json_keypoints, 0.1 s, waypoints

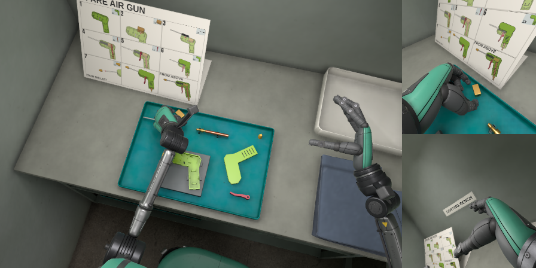R 558 -100 360, 26 96 -11, 90 -20 38, 96, tips 15 -12 123, 21 106 124, 4 106 125, -13 107 122, -28 104 102. L 581 309 50, 47 -19 -86, -38 -92 -1, 25, tips 15 -19 124, 15 -75 125, 6 -43 74, -10 -40 66, -21 -39 60. Camera 159 75 1087, 35 12 -93, 33 -94 0
{"right": {"points": [527.0, -214.9, 373.3, 505.9, -88.1, 338.1, 610.4, -111.4, 382.7], "thumb": [15.0, -12.0, 123.1], "index": [21.1, 105.6, 124.2], "middle": [4.0, 106.3, 125.3], "ring": [-12.5, 106.7, 121.6], "little": [-28.1, 104.4, 102.2]}, "left": {"points": [524.8, 332.1, 154.2, 572.1, 288.6, 50.4, 589.4, 330.1, 50.6], "thumb": [15.0, -19.1, 124.1], "index": [15.0, -74.6, 125.5], "middle": [6.1, -43.5, 74.3], "ring": [-9.5, -40.4, 66.0], "little": [-21.3, -38.9, 59.5]}}

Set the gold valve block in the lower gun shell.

{"right": {"points": [526.2, -214.1, 374.1, 505.2, -87.3, 338.9, 609.6, -110.6, 383.6]}, "left": {"points": [524.3, 332.9, 154.5, 572.7, 289.1, 51.3, 590.1, 330.7, 51.6], "thumb": [14.7, -18.2, 124.2], "index": [14.5, -74.3, 125.0], "middle": [6.0, -43.6, 73.7], "ring": [-9.3, -40.4, 65.8], "little": [-20.7, -38.9, 59.7]}}
